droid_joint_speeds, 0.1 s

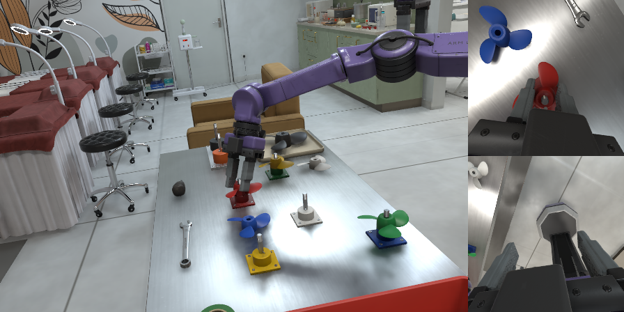R joints 142 0 67 78 113 104 -148, 417 77 1188, 0 0 -100, 0 -100 0, 94. L joints 95 8 -57 38 56 -73 87, 612 583 912, -5 42 -91, 99 12 0, 34. Torso joints 758. Camera -35 1147 1337, 70 -61 -37, -69 -72 -12

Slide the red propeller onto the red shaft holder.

[0.00, 0.00, 0.00, -0.01, 0.00, 0.00, 0.00, 0.00, 0.00, 0.02, 0.00, -0.03, 0.00, -0.03, 0.02, 0.53, 0.000]
